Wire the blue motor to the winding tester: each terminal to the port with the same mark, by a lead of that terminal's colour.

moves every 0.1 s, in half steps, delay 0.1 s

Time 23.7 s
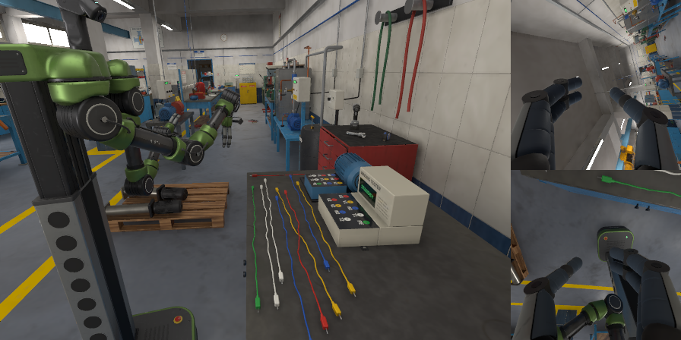C521 R462588580489599494526497404040t500471645i512528646m488528646e433575503 L382569669527460587460578548040t500529646i512472646m488472646e363623539

B529559471
B528557471
B527555472
B525552474
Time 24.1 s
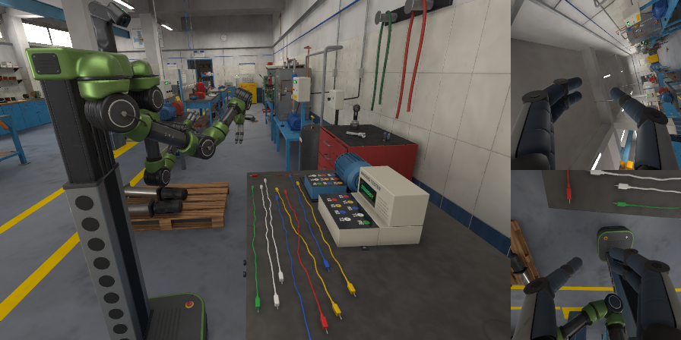C521 R477588597488599495518497402040t500471645i512528646m488528646e441575523 L405570694535460585464578551040t500529646i512472646m488472646e375623565

B523548476
B520542479
B518536482
B514530485
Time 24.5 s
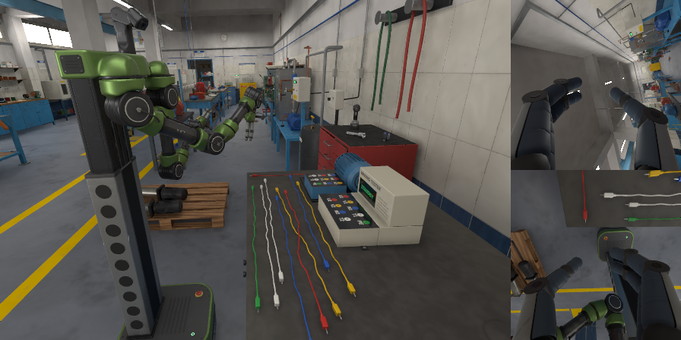C521 R490588610488599496512497401040t500471645i512528646m488528646e448575538 L423570710540460582468578553040t500529646i512472646m488472646e385623583

B511523488
B507515492
B504507497
hold
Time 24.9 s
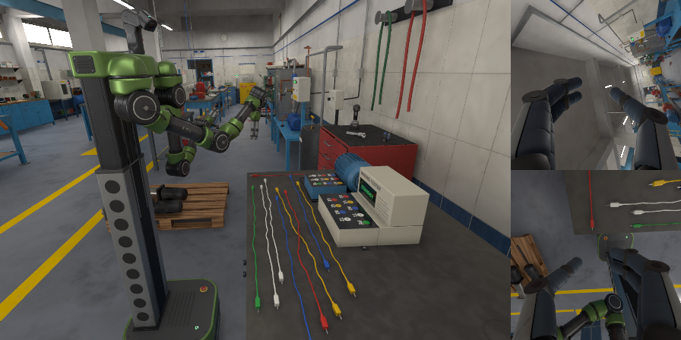C521 R495588614488599496509497400040t500471645i512528646m488528646e452576543 L431570716542460581469578554040t500529646i512472646m488472646e390623590

hold
hold
hold
hold
